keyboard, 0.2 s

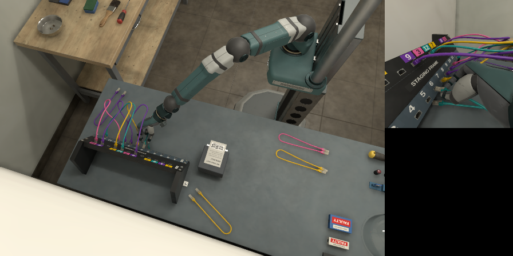R -286 1179 419, -14 75 -65, -97 2 24, 2, tips 16 35 124, 16 59 125, 6 45 64. Base. Camera 2090, -5 93 38, 100 5 0

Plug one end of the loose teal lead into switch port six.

> f1 x2
